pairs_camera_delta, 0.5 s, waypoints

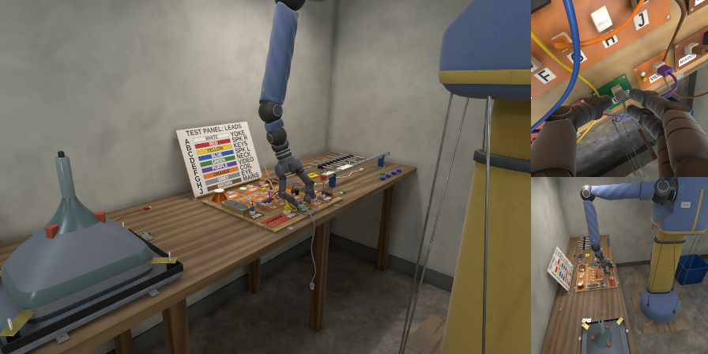R 136 88 1291, 36 92 13, 91 -38 19, 25, tips 0 -24 175, 15 25 179, -15 23 178. Base. Camera 1232, 0 -96 -29

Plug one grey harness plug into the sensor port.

position x=-4 y=-9 z=-1 grip=+7 thumb thumb_x=+0 thumb_y=-7 thumb_z=+3 index index_x=+0 index_y=+1 index_z=+0 middle middle_x=+0 middle_y=+1 middle_z=+0 | base forward=+0 left=+0 turn_left=+0.0
